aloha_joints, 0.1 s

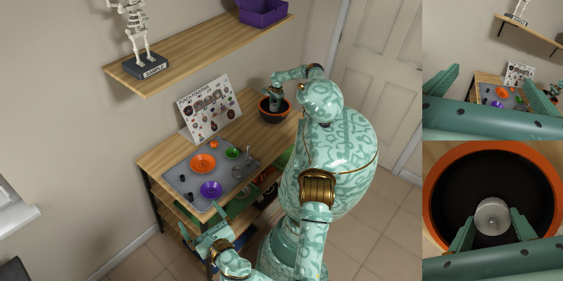R joints 32 90 -69 63 129 -64 120, 246 -710 94, 0 0 -100, 69 -72 0, 58. L joints -4 55 51 112 -82 83 -51, 383 422 498, 70 -71 -7, -69 -70 17, 110. Torso joints 456. Base. Camera 182 870 1289, 22 -68 -70, -96 -27 -4
[-0.073, 0.952, 0.889, 1.952, -1.434, 1.446, -0.890, 1.00, 0.556, 1.570, -1.208, 1.094, 2.252, -1.126, 2.090, 0.53, 0.456, 0.000, 0.000, 0.000]

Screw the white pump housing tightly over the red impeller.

[-0.074, 0.952, 0.890, 1.954, -1.434, 1.447, -0.889, 1.00, 0.539, 1.577, -1.202, 1.103, 2.249, -1.102, 2.580, 0.64, 0.456, 0.000, 0.000, 0.000]
